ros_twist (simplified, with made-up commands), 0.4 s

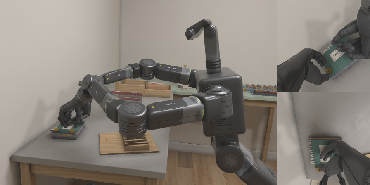R 720 74 67, 54 78 -32, -19 -26 -95, 13, tips 15 33 124, 23 61 125, 6 61 125, -10 40 66, -21 39 60. L 671 154 66, 1 0 -100, -100 1 -1, 27, tips 15 -26 125, 23 -68 125, 6 -68 126, -10 -40 66, -21 -39 59. Base. Camera 212 1142 477, 15 -96 -23, -99 -17 4

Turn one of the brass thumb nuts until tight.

right_twist: {linear: {x: 0.000, y: 0.000, z: 0.000}, angular: {x: 0.00, y: 0.00, z: 0.00}}
right_gripper: {position: 0.021}
right_thumb: {thumb_x: 0.000, thumb_y: 0.000, thumb_z: 0.000}
right_index: {index_x: 0.000, index_y: 0.000, index_z: 0.000}
right_middle: {middle_x: 0.000, middle_y: 0.000, middle_z: 0.000}
right_ring: {ring_x: 0.000, ring_y: 0.000, ring_z: 0.000}
right_little: {little_x: 0.000, little_y: 0.000, little_z: 0.000}
left_twist: {linear: {x: -0.005, y: 0.001, z: -0.038}, angular: {x: 0.00, y: 0.01, z: 0.00}}
left_gripper: {position: 0.027}
left_thumb: {thumb_x: 0.000, thumb_y: 0.000, thumb_z: 0.000}
left_index: {index_x: 0.000, index_y: 0.000, index_z: 0.000}
left_middle: {middle_x: 0.000, middle_y: 0.000, middle_z: 0.000}
left_ring: {ring_x: 0.000, ring_y: 0.000, ring_z: 0.000}
left_little: {little_x: 0.000, little_y: 0.000, little_z: 0.000}
cmd_vel: {linear: {x: 0.000, y: 0.000}, angular: {z: 0.000}}
